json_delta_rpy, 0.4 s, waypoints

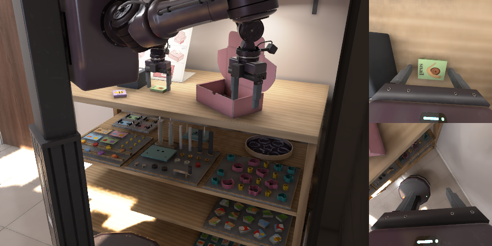R 382 -291 152, 0 0 -100, 0 -100 0, 79. L 435 326 20, 0 0 -100, 47 -88 0, 94. Base. Camera -309 -1004 506, 51 76 -40, 83 -55 0

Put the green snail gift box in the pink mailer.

{"right": {"position": {"x": -0.5, "y": -0.3, "z": -0.1}}, "left": {"position": {"x": -0.4, "y": -0.2, "z": -5.7}, "rotation": {"roll": 0.0, "pitch": -0.2, "yaw": 0.0}}, "base": {"forward": 0.1, "left": -0.1, "turn_left": 0.0}}
